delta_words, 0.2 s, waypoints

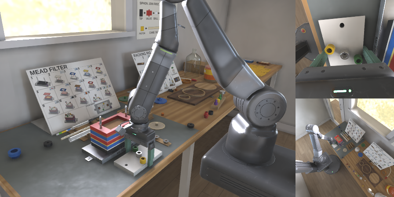R -19 509 716, 0 100 0, -78 0 63, 96. Base. Camera 522, 1 36 93, 100 -3 0

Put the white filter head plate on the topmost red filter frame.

R left 1 up 59 tipaway 0 close 13 B500500500
